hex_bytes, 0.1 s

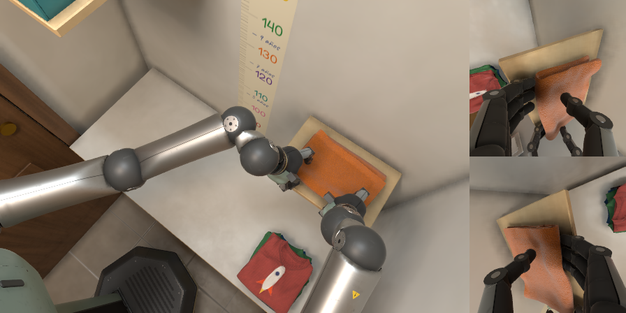R 289 752 155, 38 85 36, -66 52 -54, 38, tips 0 -29 145, 23 28 147, 0 27 147, -23 27 147. L 173 747 249, 52 84 18, 67 -52 53, 41, tips 0 30 145, 23 -29 147, 0 -29 147, -23 -29 147. Base. Camera 1176, 1 94 35, 100 -1 0

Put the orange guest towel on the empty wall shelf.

7FD8097EF800800800A688007D580080082B80080082B80080082B8007F78007EF800800800A0580082B8008007D58008007D58008007D5800800800800
